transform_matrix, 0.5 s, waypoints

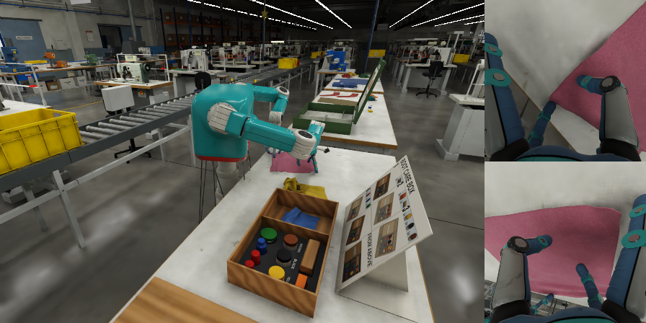R 416 29 30, -15 21 -97, -82 -58 0, 51, tips 0 -33 123, 96 0 109, 0 32 123, -96 0 109. L 257 196 13, 1 0 -100, 100 0 1, 45, tips 0 30 123, 96 0 109, 0 -29 123, -96 0 108. Base. Camera 220 -1206 616, -10 90 -43, 99 11 -1
right matrix: 0.560 -0.815 -0.150 0.416 -0.787 -0.579 0.214 0.029 -0.261 -0.002 -0.965 0.030; gripper: 0.051; thumb: 0.000 -0.033 0.123; index: 0.096 0.000 0.109; middle: 0.000 0.032 0.123; ring: -0.096 0.000 0.109
left matrix: -0.003 1.000 0.007 0.257 1.000 0.003 0.002 0.196 0.002 0.007 -1.000 0.013; gripper: 0.045; thumb: 0.000 0.030 0.123; index: 0.096 0.000 0.109; middle: 0.000 -0.029 0.123; ring: -0.096 0.000 0.108
base: 0.000 0.000 0.000

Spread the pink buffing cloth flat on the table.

right matrix: 0.560 -0.815 -0.149 0.422 -0.787 -0.579 0.213 0.023 -0.261 -0.002 -0.965 0.040; thumb: 0.000 -0.032 0.123; index: 0.096 0.000 0.108
left matrix: -0.004 1.000 0.009 0.257 1.000 0.004 0.002 0.196 0.002 0.009 -1.000 0.012; gripper: 0.048; thumb: 0.000 0.029 0.124; index: 0.097 0.000 0.109; middle: 0.000 -0.032 0.124
